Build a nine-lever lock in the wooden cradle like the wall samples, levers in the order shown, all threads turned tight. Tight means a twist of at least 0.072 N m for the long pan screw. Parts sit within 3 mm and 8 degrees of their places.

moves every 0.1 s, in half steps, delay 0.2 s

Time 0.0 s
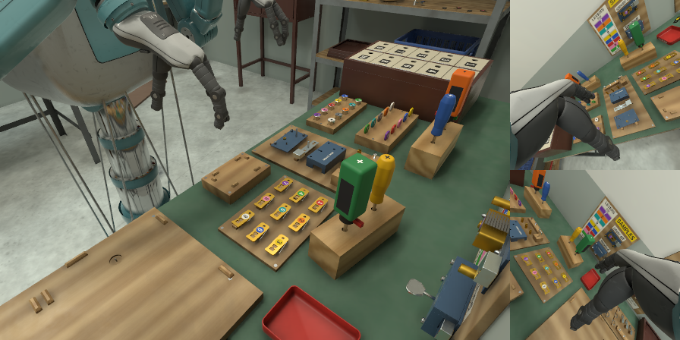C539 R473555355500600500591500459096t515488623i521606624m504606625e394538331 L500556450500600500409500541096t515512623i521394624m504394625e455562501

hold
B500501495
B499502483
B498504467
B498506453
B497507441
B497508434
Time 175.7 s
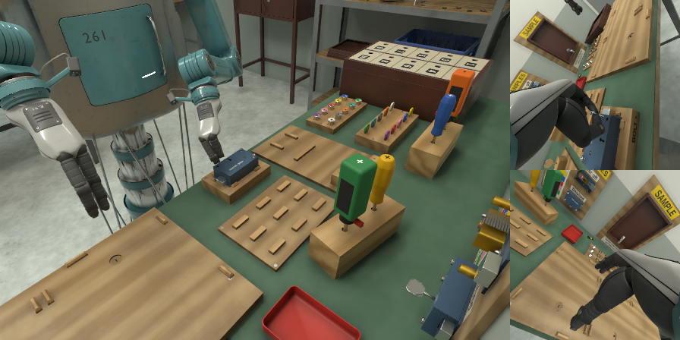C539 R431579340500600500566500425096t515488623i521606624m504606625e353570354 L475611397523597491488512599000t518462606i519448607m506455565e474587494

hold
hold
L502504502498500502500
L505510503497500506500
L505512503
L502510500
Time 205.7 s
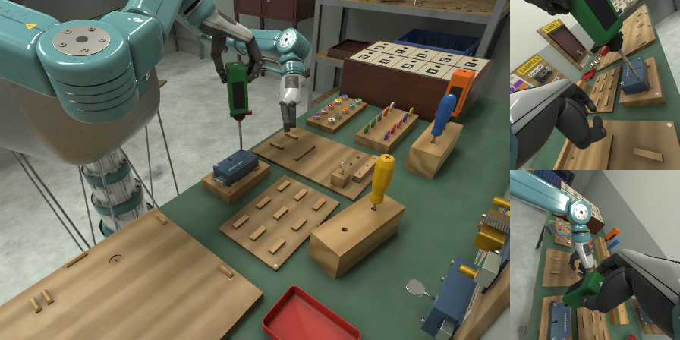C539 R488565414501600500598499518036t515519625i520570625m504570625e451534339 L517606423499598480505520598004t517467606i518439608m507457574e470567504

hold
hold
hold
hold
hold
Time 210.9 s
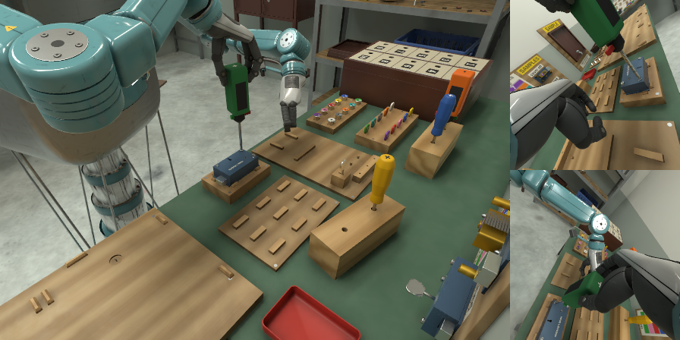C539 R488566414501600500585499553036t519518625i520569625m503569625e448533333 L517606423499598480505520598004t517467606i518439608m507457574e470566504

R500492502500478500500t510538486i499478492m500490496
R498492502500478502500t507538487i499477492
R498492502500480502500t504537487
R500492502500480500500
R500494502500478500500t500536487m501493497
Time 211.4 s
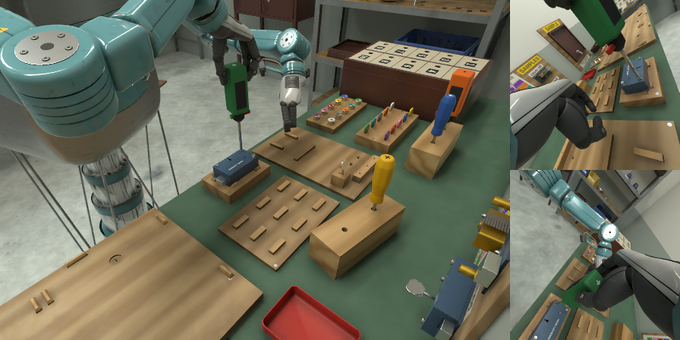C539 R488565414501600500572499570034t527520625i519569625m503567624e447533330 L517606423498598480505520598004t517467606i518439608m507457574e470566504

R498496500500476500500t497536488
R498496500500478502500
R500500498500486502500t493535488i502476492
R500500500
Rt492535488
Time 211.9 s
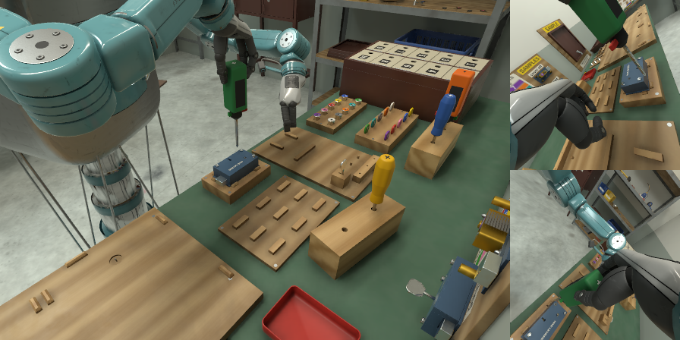C539 R488565415501600500556499583032t529521624i518570625m503566624e447533329 L517606423499598480505520598004t517467606i518439608m507457574e470566504

hold
Rt493535488m501491497
R502492498500506500500
R503482495500516500500
R507478493500524500500t497535488m501489496
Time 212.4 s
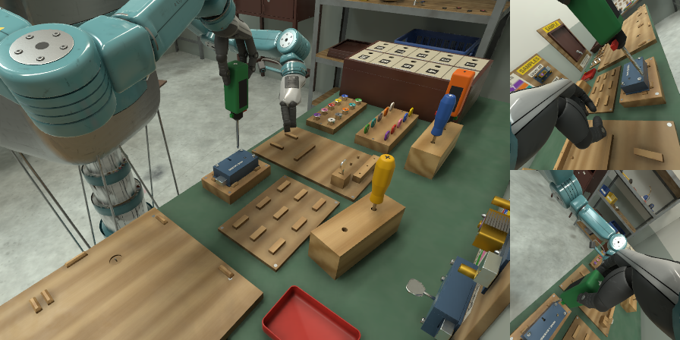C539 R488565415501600501556499583035t521520625i519571626m503569625e446533329 L517606423498598480505520598004t517467606i518439608m507457574e470566504

R509484491500532500500
R513490490500536498500
R513494490498538498500t498535488m501488496e505488503
R511494490498538500500e507488505
R511494490500538500500e505494505
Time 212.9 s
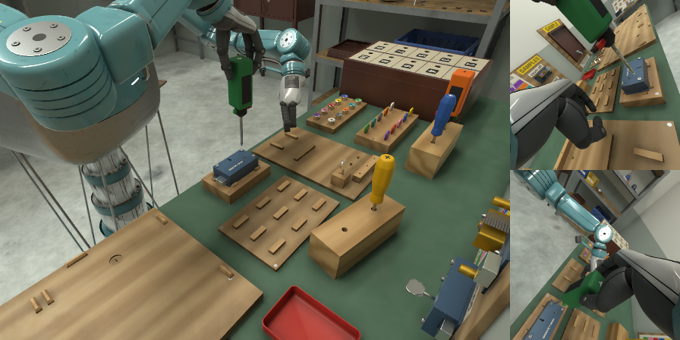C539 R490561412502600500575499566036t517520625i520570626m503571625e447531329 L517606423499598480505520598004t517467606i518439608m507457574e470566504

R511496490500538498500e505496509
R511496490500538498500e508496513
R512498488500538500500e508496515
R514498486500538500500
R512500488500530498500
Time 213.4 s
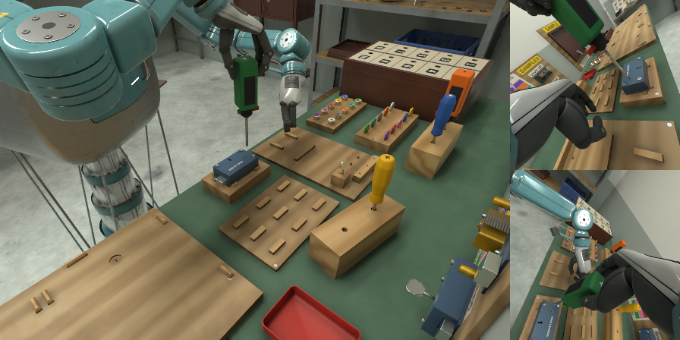C539 R493561410502600500593498536036t514520624i520570626m504571625e449529332 L517606423498598480505520598004t517467606i518439608m507457574e470566504

R509510493498518500500
R505512495498510500500
hold
hold
hold
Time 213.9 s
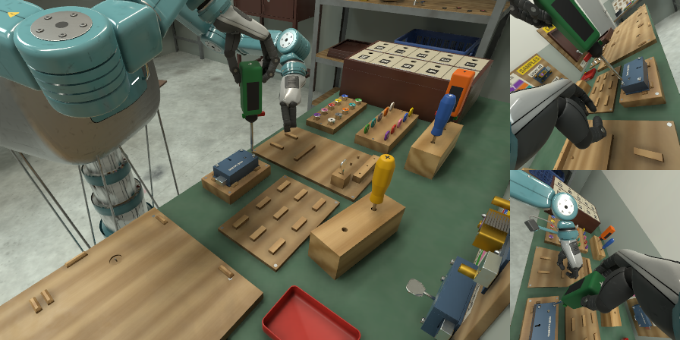C539 R496563407502600499599499517036t514520624i520570626m504571625e450530335 L517606423498598480505520598004t517467606i518439608m507457574e470566504

R503502495
R507508493
R505510493
R502508498
R500504500
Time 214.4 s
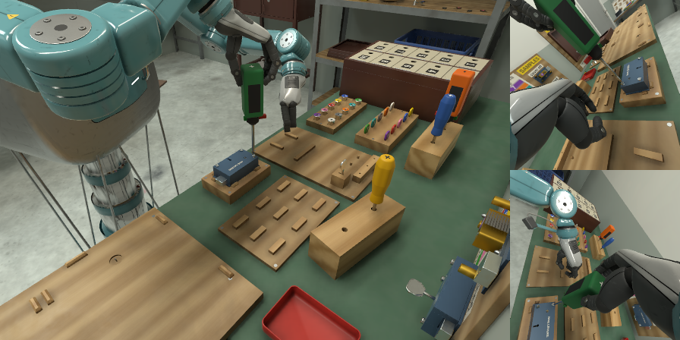C539 R497564406502600498599498517036t514520624i520570626m504571625e450530334 L517606423499598480505520598004t517467606i518439608m507457574e470566504

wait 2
R500502500
R498506500
R498508500
R500510500
R500512500
hold
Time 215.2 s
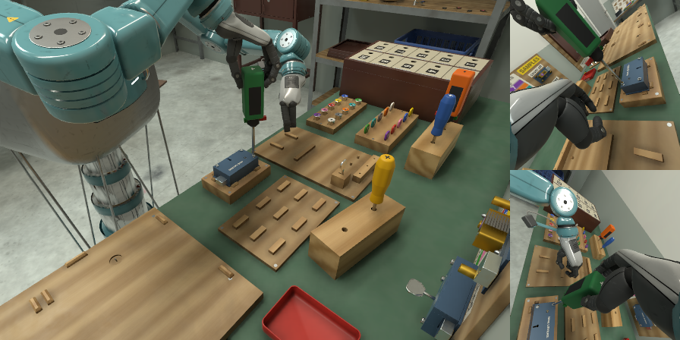C539 R497565406502600499598498517036t514520624i520570625m504572625e449531334 L517606423499598480505520598004t517467606i518439608m507457574e470566504

R498512498t505535488m500486495
hold
hold
R500512500
hold
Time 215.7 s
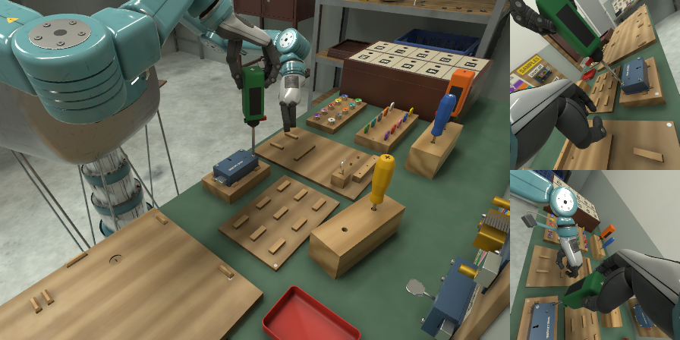C539 R497565406502600499598498517036t513520624i520570625m503571625e449531334 L517606423499598480505520598004t517467606i518439608m507457574e470566504

hold
hold
hold
hold
hold
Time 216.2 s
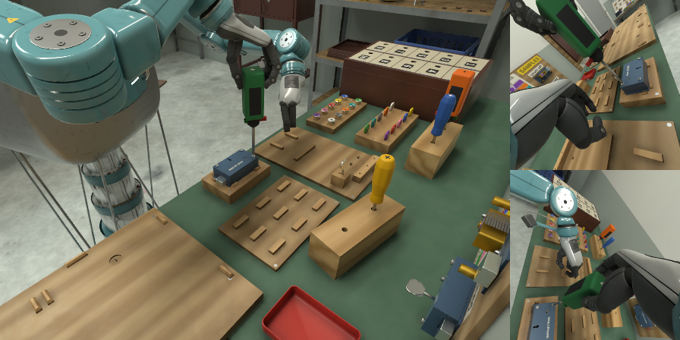C539 R497565406502600499598498517036t513520624i520570625m503571625e449531334 L517606423499598480505520598004t517467606i518439608m507457574e470566504

hold
hold
hold
hold
hold
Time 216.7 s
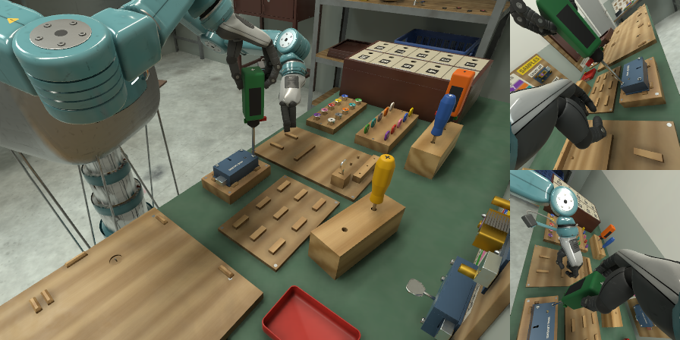C539 R497565406502600499598498517036t513520624i520570625m503571625e449531334 L517606423499598480505520598004t517467606i518439608m507457574e470566504

Rt506536488i500477492
hold
hold
hold
hold
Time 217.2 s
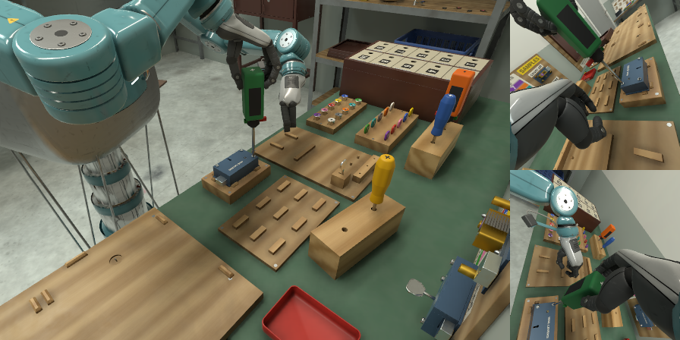C539 R497565406502600499598498517036t514519624i520570625m503571625e449531334 L517606423499598480505520598004t517467606i518439608m507457574e470566504

hold
hold
hold
hold
hold
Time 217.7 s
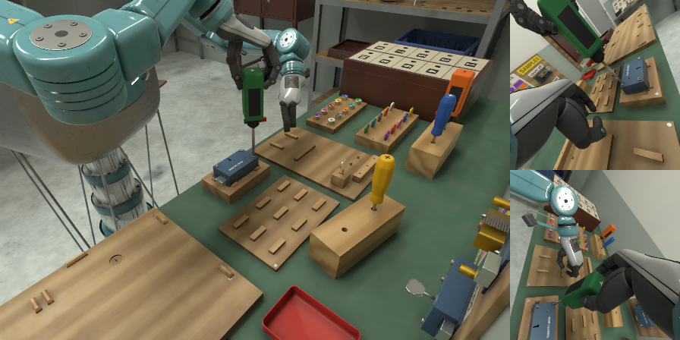C539 R497566406502600499598498517036t515519624i520570625m503571625e449532334 L517606423499598480505520598004t517467606i518439608m507457574e470566504

hold
hold
hold
hold
hold
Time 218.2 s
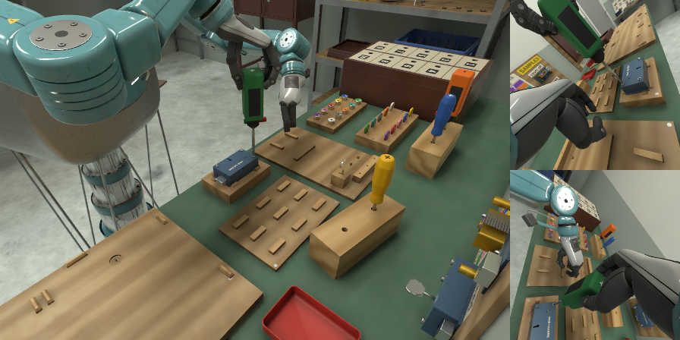C539 R497566406502600499598498517036t515519624i520570625m503571625e449532334 L517606423499598480505520598004t517467606i518439608m507457574e470566504

Rt503536488
R500508498
hold
hold
R500508500
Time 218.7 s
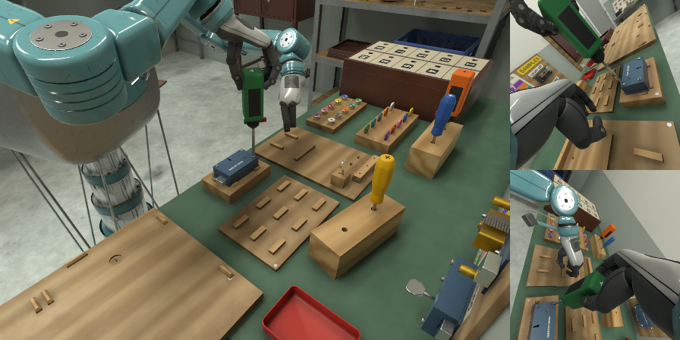C539 R497566406502600499598498517036t515519624i520570625m503571625e449532334 L517606423499598480505520598004t517467606i518439608m507457574e470566504

hold
hold
hold
R500508498
Rt516538489i500482494
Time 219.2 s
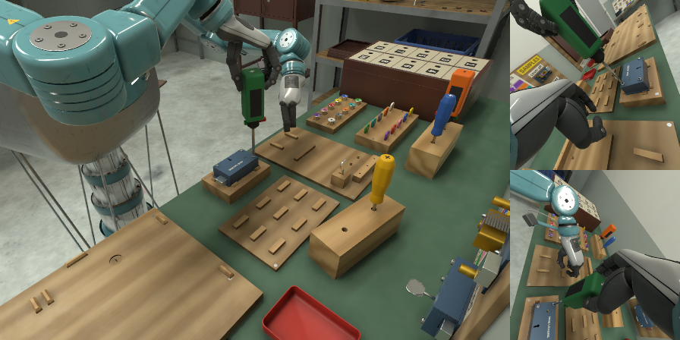C539 R497566407502600499598498518036t508519624i520568625m503572625e449532334 L517606423499598480505520598004t517467606i518439608m507457574e470566504

Rt521538489i500484495
Rt523539489i499485495
Rt524539488
R502506500500500502500
R502504500500490502500t525540488
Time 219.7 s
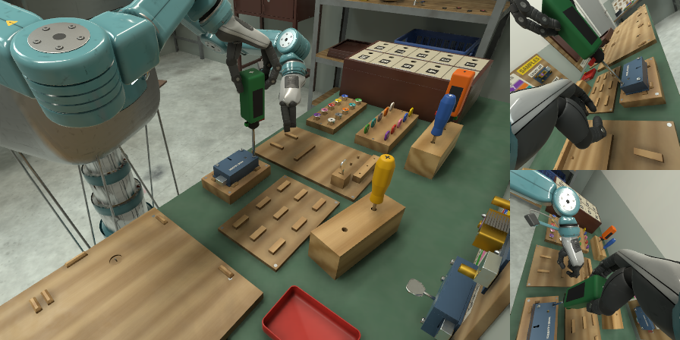C539 R497566406503600499598497519035t501518623i521564624m505572624e449532333 L517606423499598480505520598004t517467606i518439608m507457574e470566504

R502502500500484502500t526540487
R502500500498480502500
R502498500498480502500
R502496500500480502500t522540486i499482493
R502494502500480500500
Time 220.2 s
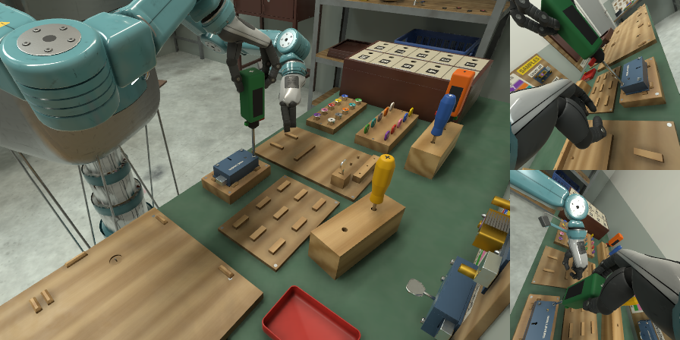C539 R497566407502600499594498535036t509517624i521566625m504571624e448532331 L517606423499598480505520598004t517467606i518439608m507457574e470566504

R502492502500480500500
R502492502500480500500
R502492502502480500500
R502492502502480500500t512539486i499479493m500489497e499490492
R502492502500480500500
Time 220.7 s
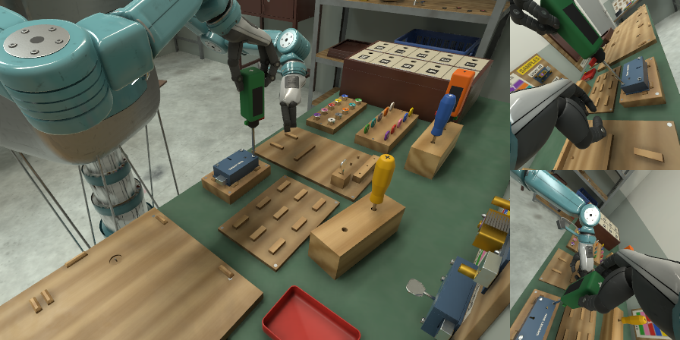C539 R497566407502600499584499555036t519518625i521568625m503569624e446531328 L517606423499598480505520598004t517467606i518439608m507457574e470566504

R503492504500480500500t507539487
R501492504500478500500
R498494502502478500500t503537487i499477492m500491497
R498494502502478500500t500536488
R500496502500478500500
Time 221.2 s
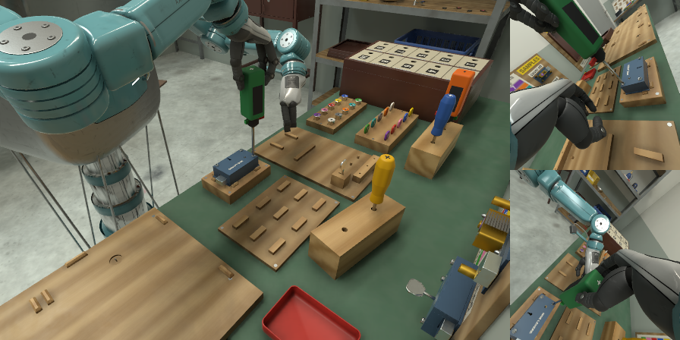C539 R497565407502600500570499571034t526520624i520570625m503568625e446530327 L517606423499598480505520598004t517467606i518439608m507457574e470567504

R500496502500476502500t496536488
R498500502500480502500
Rt494536488m502492497
hold
Rt494536488
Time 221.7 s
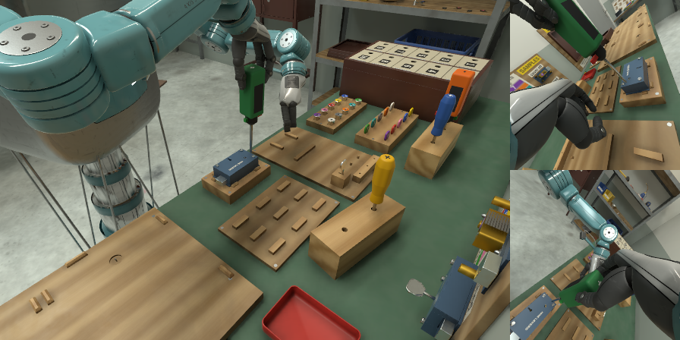C539 R497565408502600501555498583034t526520624i519570625m502567625e446530327 L517606423499598480505520598004t517467606i518439608m507457574e470567504

hold
R500496498500502500500t495536488 L502500498t500503500i500497500
R503482494500506500500 L513494490500494500500
R508468485500512500500 L524490481502486500500
R518468471498522500500t498536488m500488496 L536490469502476500500
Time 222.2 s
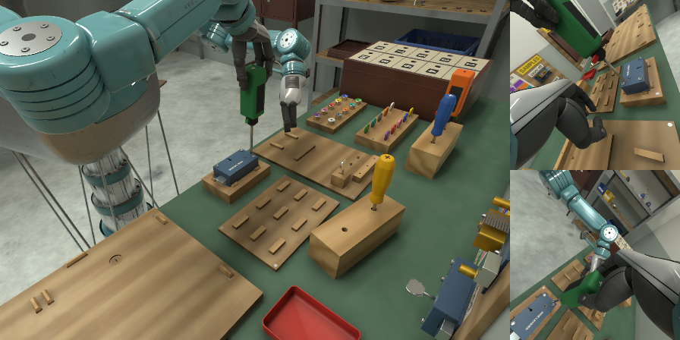C539 R497564408502600501556498583035t519520625i519570625m504570625e446530327 L517606422499598480505520598006t517468606i518438608m507457574e470567504

R528476458498532500500 L543494462502470500500
R530484453500536498500 L543496462502466502500
R528488456500536498500 L540498466504466501500
R527490460498536498500 L536498469504466499500
R525492462498536500500e497484492 L536498469502466500500
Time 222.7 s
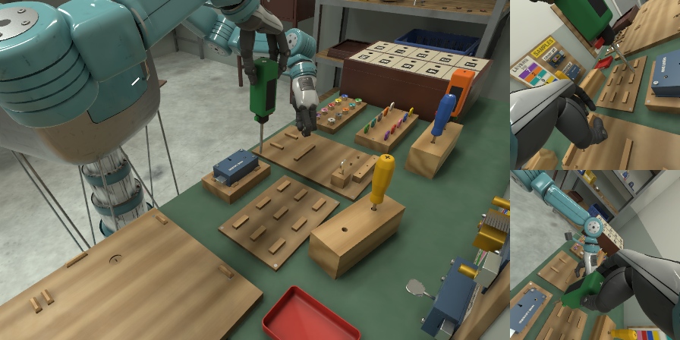C539 R503559398503600500575498567036t515519625i519570625m503571626e445526324 L527604414502598482481518597008t517470606i518436608m506457574e473566496

R523496464498536500500 L534500469502466500500
R523496464500536498500 L534500469504466499500
R522496467500536498500 L534502469504466501500
R522496467498536498500 L536502469502466502500
R522496467498536500500 L540502466502466500500
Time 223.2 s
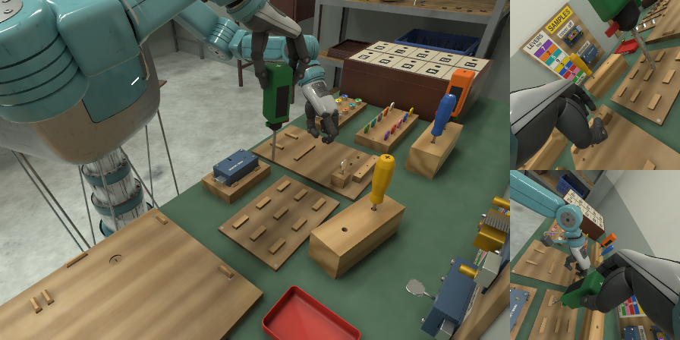C539 R510557388503600498592498539036t515519625i519570625m503571626e444524322 L537604406506599487452514587008t517470606i518436608m506457574e475566487

R520496469498536500500 L542506466504466499500
R520496469500536498500 L541512464504470499500
R520498469498536498500 L538520466502474500500
R520498469498536500500 L523522479502484500500
R520498471498536500500 L509522493
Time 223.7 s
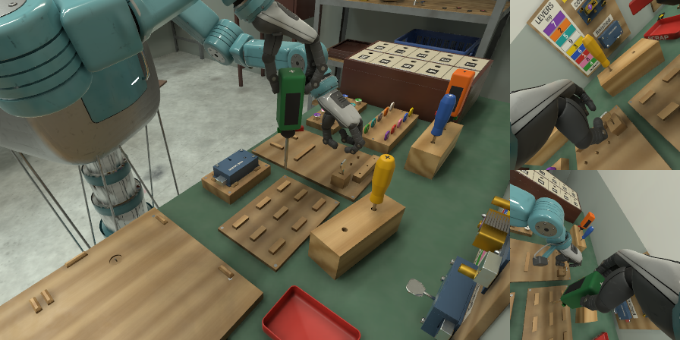C539 R515557380502600497600498507036t515519625i519570625m503571626e445523323 L547606397508599492429512569008t517470606i518436608m506457574e477564472

R522498471500536498500t500536488m501487495 L502516500500498498500
R522498469500536498500e510490513
R520498467498536498500e510488515
R522498467498536498500e510490517
R522498467498536500500
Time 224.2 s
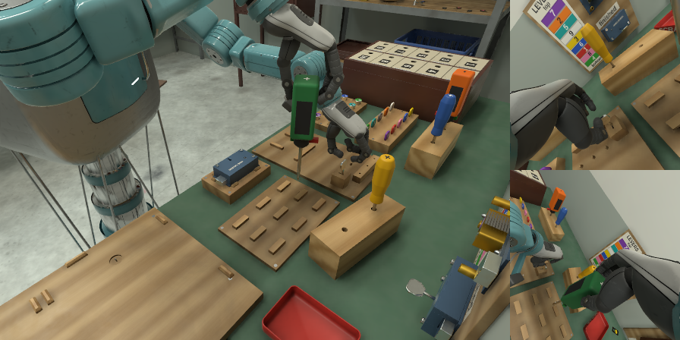C539 R521557371501600495596498474036t513520625i519570625m503571626e447522326 L550610395509599492425512566008t517470606i518436608m506457574e477563466

R521500465498536500500
R523500464498536498500
R525500462500536498500
R527500460500536498500
R528502458498536500500
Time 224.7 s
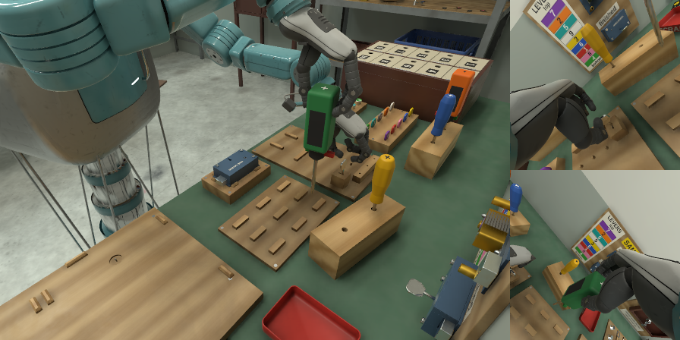C539 R526558362499600494582497443036t513520625i519570625m503571626e450520331 L550610395509599492425512566008t517470606i518436608m506457574e477563466

R530504453498536500500
R530506453498532498500
R522512467500522498500
R512516482500512498500
R505512493
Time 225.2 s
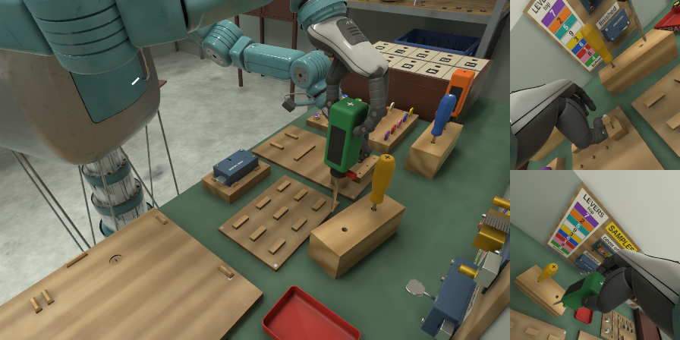C539 R534559350498600494561497421036t513520625i519570625m503571626e453519340 L550610395509599492425512566008t517470606i518436608m506457574e477563466

hold
hold
Rt504536488m501486495
hold
R503498495
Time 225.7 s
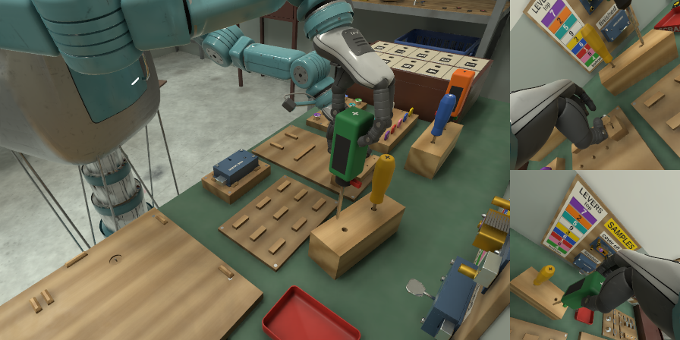C539 R535562349498600494559496419036t513520625i519570625m503571626e454520342 L550610395509599492425512566008t517470606i518436608m506457574e477563466

R510500486
R514504482
R514508482
R509510489
R503510495
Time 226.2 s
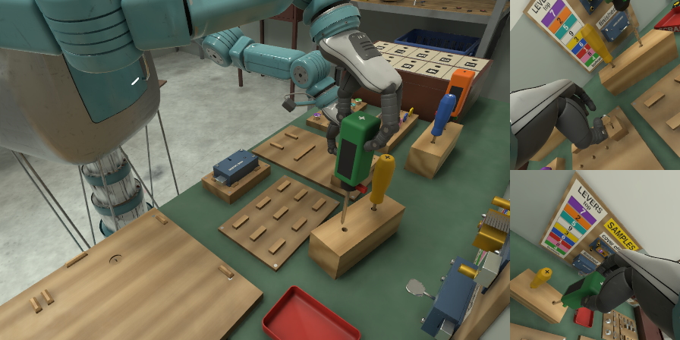C539 R537562346498600494559496419036t514520625i520570625m503571626e454520343 L550610395509599492425512566008t517470606i518436608m506457574e477563466

R502508500
hold
hold
hold
R498514500
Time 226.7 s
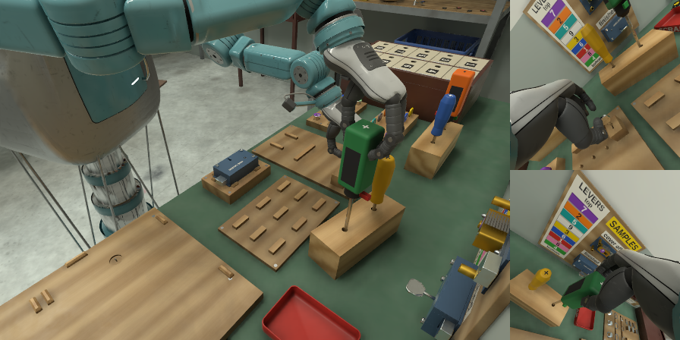C539 R538565345498600494559496419036t514520625i520570625m503571626e455521344 L550610395509599492425512566008t517470606i518436608m506457574e477563466

R498532500
R500548500
R500548500
R500542502
R500532502
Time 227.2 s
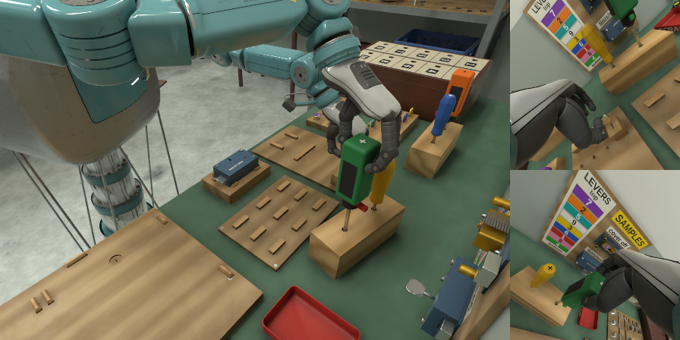C539 R538572345498600494559496419036t514520625i520570625m503571626e454524344 L550610395509599492425512566008t517470606i518436608m506457574e477563466

R500524500e501504504
R500516498t503527493i501482495m501489496
R500506500t501510499i500494499m500496499
Rt500499500i500501500m500501500
Rt499499500i499502500
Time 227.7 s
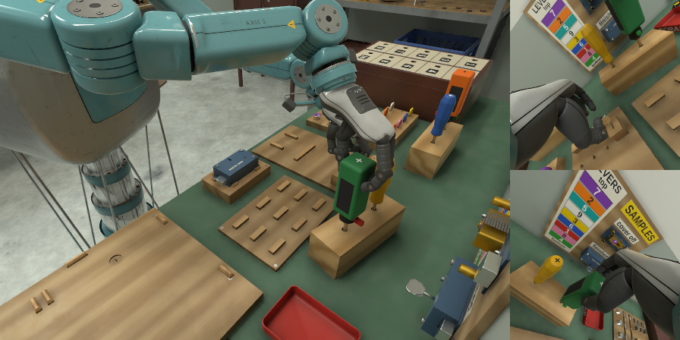C539 R538580345498600494559496419036t514519625i520570625m503571626e454528345 L550610395509599492425512566008t517470606i518436608m506457574e477563466

Rt500499500i500502500m500502500
Rt500499500i500502500m500503500
Rt500496499i500505500m500506500
Rt501492499i500510500m500510500
Ri501510500m501509500
Rt501496500m501505500
